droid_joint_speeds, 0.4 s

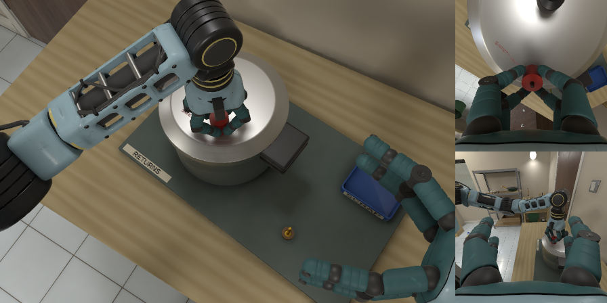R joints 34 19 -1 101 -74 89 -133, 476 -90 436, -1 100 -7, 100 1 -4, 112, tips 19 -66 131, 19 66 131, -19 66 131, -19 -66 131. L joints 65 12 -45 61 47 -107 163, 591 137 212, 0 0 -100, 67 -74 0, 17, tips 19 17 131, 19 -16 131, -19 -6 130, -19 11 130. Torso joints 794. Base. Camera 344 -61 807, 32 24 -92, 52 -86 -5

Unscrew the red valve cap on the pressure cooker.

[0.00, 0.00, 0.00, 0.00, 0.00, 0.00, 0.00, 0.00, 0.000, 0.000, 0.000, 0.000, 0.000, 0.000, 0.000, 0.000, 0.000, 0.000, 0.000, 0.000, 0.00, 0.00, 0.00, -0.01, 0.00, 0.00, 0.00, 0.95, -0.002, -0.006, -0.001, 0.000, 0.027, -0.006, 0.000, 0.018, -0.003, 0.000, -0.021, -0.003, 0.000, 0.000, 0.000, 0.000]
